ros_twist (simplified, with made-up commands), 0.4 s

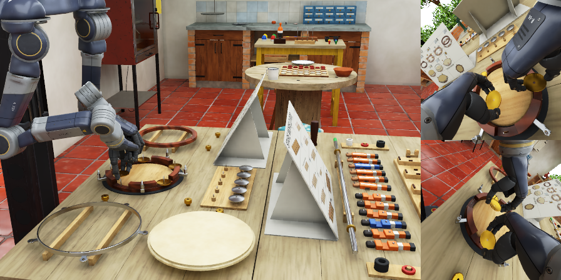R 278 -105 66, 0 0 -100, 8 100 0, 41, tips 15 18 124, 24 74 125, 6 74 126, -10 42 56, -22 42 51. L 259 0 87, 1 0 -100, -97 -24 -1, 41, tips 15 -19 124, 24 -75 125, 6 -75 125, -10 -42 56, -22 -42 51. Base. Camera 829 -1405 654, -19 93 -33, 98 19 -1

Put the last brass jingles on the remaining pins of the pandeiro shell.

right_twist: {linear: {x: -0.012, y: 0.000, z: -0.011}, angular: {x: 0.00, y: 0.00, z: 0.00}}
right_gripper: {position: 0.026}
right_thumb: {thumb_x: 0.000, thumb_y: 0.000, thumb_z: 0.000}
right_index: {index_x: 0.000, index_y: 0.000, index_z: 0.000}
right_middle: {middle_x: 0.000, middle_y: 0.000, middle_z: 0.000}
right_ring: {ring_x: 0.000, ring_y: 0.000, ring_z: 0.000}
right_little: {little_x: 0.000, little_y: 0.000, little_z: 0.000}
left_twist: {linear: {x: -0.143, y: 0.011, z: -0.053}, angular: {x: 0.00, y: 0.01, z: 0.05}}
left_gripper: {position: 0.026}
left_thumb: {thumb_x: 0.000, thumb_y: 0.000, thumb_z: 0.000}
left_index: {index_x: 0.000, index_y: 0.000, index_z: 0.000}
left_middle: {middle_x: 0.000, middle_y: 0.000, middle_z: 0.000}
left_ring: {ring_x: 0.000, ring_y: 0.000, ring_z: 0.000}
left_little: {little_x: 0.000, little_y: 0.000, little_z: 0.000}
cmd_vel: {linear: {x: 0.000, y: 0.000}, angular: {z: 0.000}}
